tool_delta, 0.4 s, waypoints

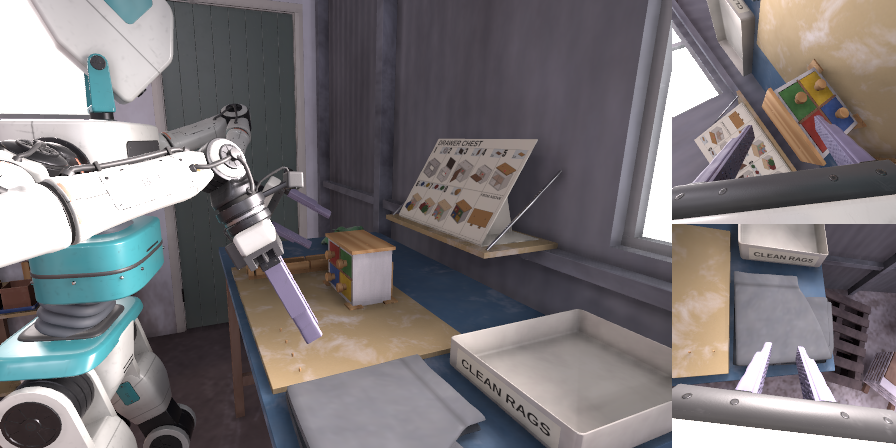R -40 265 509, 47 88 -6, 16 -15 -97, 40. L -54 235 986, 86 50 4, -49 81 32, 100. Base. Camera 448, 0 22 98, 100 0 0

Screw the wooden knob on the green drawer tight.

R500500500 L485481476486518500500 B500500500
